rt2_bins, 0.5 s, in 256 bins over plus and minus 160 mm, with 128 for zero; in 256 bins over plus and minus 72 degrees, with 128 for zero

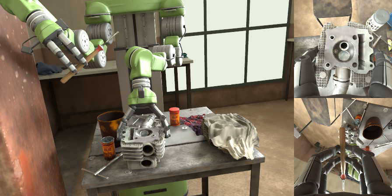R 667 -226 316, 24 57 -79, -93 -8 -35, 7, tips 18 -12 146, 18 11 146, -18 11 146, -18 -12 145. L 691 -56 78, 44 -5 -90, -11 -99 0, 126, tips 18 80 143, 18 -64 148, -18 -73 145, -18 83 140. Base. Camera 1329 -98 398, -95 9 -29, 12 99 -9

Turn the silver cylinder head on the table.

0 128 128 128 128 128 128 255 128 128 128 128 128 128 128 128 128 128 128 128 128 128 128 128 128 128 28 128 124 129 128 134 127 128 132 128 128 124 128 128 128 128
